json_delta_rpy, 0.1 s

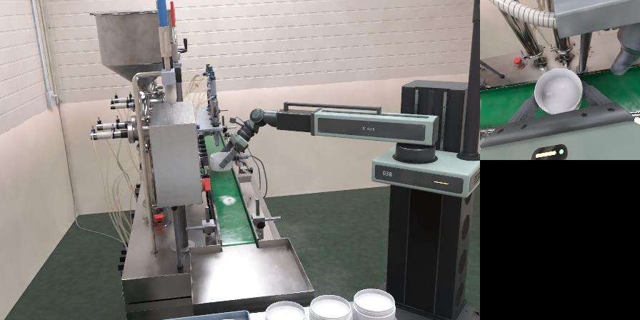R 284 -770 158, 54 -46 -71, -65 -76 0, 91. Camera 1861 621 824, -74 -60 -30, -62 79 -5

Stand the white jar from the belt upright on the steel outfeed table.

{"arm": {"position": {"x": 17.4, "y": 16.6, "z": 0.6}, "rotation": {"roll": -0.1, "pitch": -0.2, "yaw": 1.2}, "grip": 0.79}}
